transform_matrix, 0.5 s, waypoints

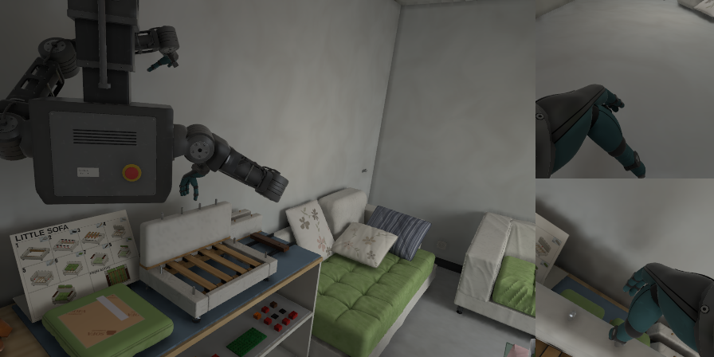R 475 -271 366, -2 2 -100, 83 56 -1, 70, tips 15 5 125, 21 91 126, 4 90 125, -12 91 122. L 529 -138 911, 67 51 -54, -71 65 -27, 96, tips 15 12 123, 21 -106 124, 4 -106 125, -13 -107 122. Base. Camera -1055 -117 864, 92 -31 -25, -30 -95 9
right matrix: -0.555 0.831 -0.023 0.475 0.831 0.556 0.018 -0.271 0.028 -0.009 -1.000 0.366; gripper: 0.070; thumb: 0.015 0.005 0.125; index: 0.021 0.091 0.126; middle: 0.004 0.090 0.125; ring: -0.012 0.091 0.122
left matrix: -0.213 -0.713 0.668 0.529 -0.567 0.647 0.510 -0.138 -0.796 -0.270 -0.543 0.911; gripper: 0.096; thumb: 0.015 0.012 0.123; index: 0.021 -0.106 0.124; middle: 0.004 -0.106 0.125; ring: -0.013 -0.107 0.122
base: 0.000 0.000 0.000

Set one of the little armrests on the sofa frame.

right matrix: -0.556 0.831 -0.023 0.597 0.831 0.556 0.018 -0.244 0.028 -0.009 -1.000 0.368; gripper: 0.072; thumb: 0.015 0.003 0.125; index: 0.021 0.090 0.126
left matrix: -0.214 -0.713 0.668 0.529 -0.567 0.647 0.509 -0.138 -0.795 -0.270 -0.543 0.912
